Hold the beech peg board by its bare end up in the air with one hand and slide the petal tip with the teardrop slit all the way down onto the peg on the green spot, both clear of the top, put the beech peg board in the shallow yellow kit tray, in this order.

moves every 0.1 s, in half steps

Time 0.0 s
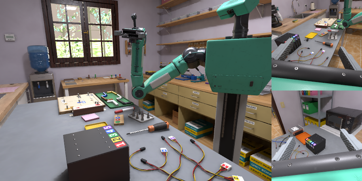C513 R491473453472511405405485526110e507558524 L591510351420513558559527576110e690559371

R504498501500500500464 L504498501500500500460
R501512504504498499500 L493504519501500498460
R495536509509498498500 L475514543499498496460
R490560514516496496500 L458522565498496493500
R487576517520494495500 L454526574498496491500
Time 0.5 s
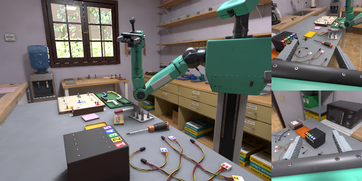C513 R490483455475519405404485523074e509562526 L585514360419516557559525577078e689562373

R485584516523494494500 L450526579498498491460
R487588517524494495500 L450530579499496489460
R487590517524492495500e530532519 L449530581499496489478e474520519
R486590519524492495500e530532517 L449530581498496491500e471520521
R485590516524494495500 L449530581498496491500e469516520
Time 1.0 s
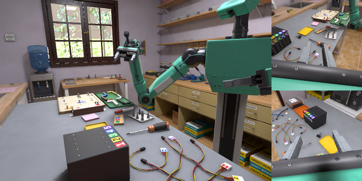C513 R485505459482538409402486514074e518571532 L572522379419524554559521578027e683567378

R485588516524494495500e526518539 L449530581499496489500e468512518
R487588517524494495500e525504565 L449530581499496489500e466508517
R486588519524494495500e523500563 L449530581497496489500e463508519
R489590518524492495500 L449532581497496489500
R489590516527492493500 L448532579499496489500
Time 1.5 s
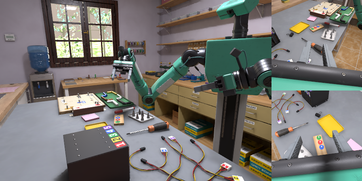C513 R480532463491560421401490504074e524574544 L555531403420533550557516580027e674570383

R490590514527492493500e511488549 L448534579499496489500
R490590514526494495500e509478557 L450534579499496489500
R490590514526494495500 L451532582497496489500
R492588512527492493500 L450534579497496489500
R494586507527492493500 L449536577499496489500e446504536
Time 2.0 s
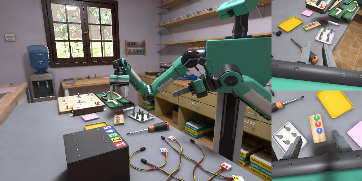C513 R477556466500578437400496495074e527571555 L541541424423542547556511582027e662570389

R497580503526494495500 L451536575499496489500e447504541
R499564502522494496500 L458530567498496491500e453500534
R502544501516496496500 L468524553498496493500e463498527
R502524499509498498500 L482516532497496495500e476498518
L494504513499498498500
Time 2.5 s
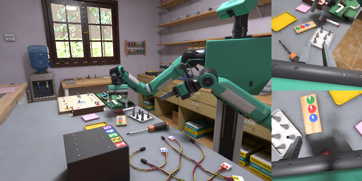C513 R476570466504586450400500491074e525568557 L531548437424548544554508584027e651571398

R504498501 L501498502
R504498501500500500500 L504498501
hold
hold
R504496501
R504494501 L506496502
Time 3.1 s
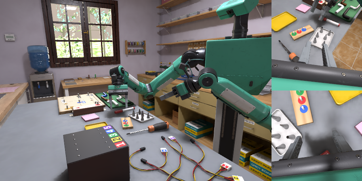C513 R476570466505586450400500491074e525568557 L531548437424548544554508584027e651571398

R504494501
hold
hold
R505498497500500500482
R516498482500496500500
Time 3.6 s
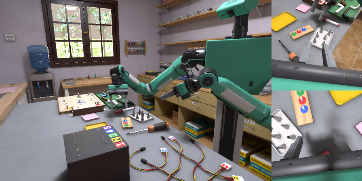C513 R476570466505586450400500491060e525568557 L532548437424548544554508584027e651571398

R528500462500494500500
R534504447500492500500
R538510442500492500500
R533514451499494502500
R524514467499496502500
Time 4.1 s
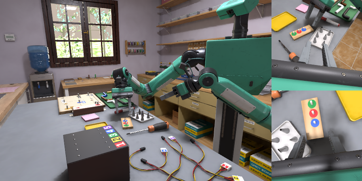C513 R484572453507587451401500485056e522567552 L532548437424548544554508584027e651571398

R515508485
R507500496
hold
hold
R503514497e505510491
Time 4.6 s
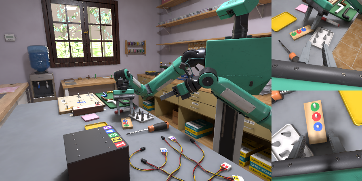C513 R486574451508587451401500484056e522568551 L532548437424548544554508584027e651571398

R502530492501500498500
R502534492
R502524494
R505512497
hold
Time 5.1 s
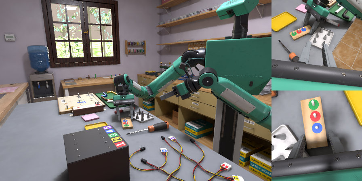C513 R486581450508587451401501484056e524571550 L532548437424548544554508584027e651571398

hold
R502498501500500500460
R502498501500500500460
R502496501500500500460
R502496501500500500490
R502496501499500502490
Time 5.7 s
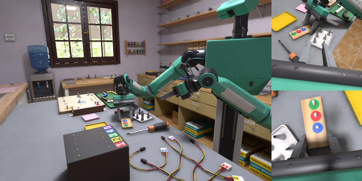C513 R486581450509587451401501484049e524571550 L532548437424548544554508584027e651571398

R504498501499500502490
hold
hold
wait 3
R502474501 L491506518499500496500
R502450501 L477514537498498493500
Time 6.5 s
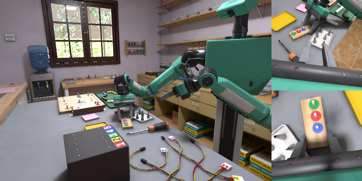C513 R486579449508587451401500484049e524570550 L531548438425549544554508584027e650570398

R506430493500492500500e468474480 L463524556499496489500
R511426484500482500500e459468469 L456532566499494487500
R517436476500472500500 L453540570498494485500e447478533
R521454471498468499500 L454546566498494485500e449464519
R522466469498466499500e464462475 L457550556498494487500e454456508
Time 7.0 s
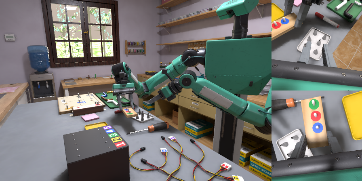C513 R489563445517587453406500467049e514562543 L519558455430559540551502586027e638565406

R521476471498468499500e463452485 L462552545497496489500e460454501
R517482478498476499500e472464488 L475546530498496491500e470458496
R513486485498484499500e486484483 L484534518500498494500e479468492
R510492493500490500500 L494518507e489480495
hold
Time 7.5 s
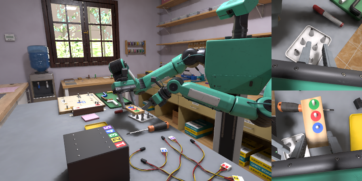C513 R492560439526587457414501449049e508555540 L511569462433564538549499587027e631557405

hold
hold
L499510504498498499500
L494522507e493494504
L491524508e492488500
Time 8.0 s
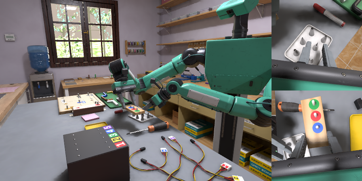C513 R492560439526587458414501448049e508555540 L510572463433565536548500588027e631556405

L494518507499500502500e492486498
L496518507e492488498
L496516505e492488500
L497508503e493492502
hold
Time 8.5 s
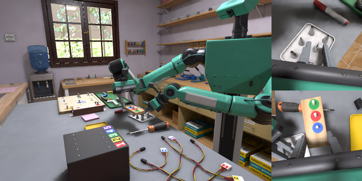C513 R492560439526587457414501448049e508555540 L508577464433564536548500588027e629553404

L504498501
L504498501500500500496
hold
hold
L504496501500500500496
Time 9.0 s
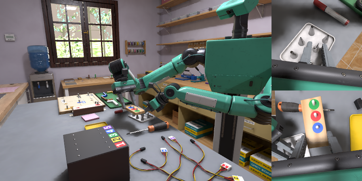C513 R492560439526587457414501448049e508555540 L508577464433565536548500588023e629553404

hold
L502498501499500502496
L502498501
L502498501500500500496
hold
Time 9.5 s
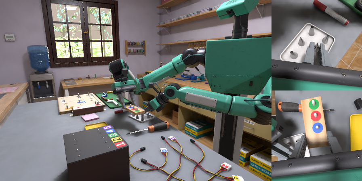C513 R492560439526587458414501448049e508555540 L508577464433564536548501588011e629553404

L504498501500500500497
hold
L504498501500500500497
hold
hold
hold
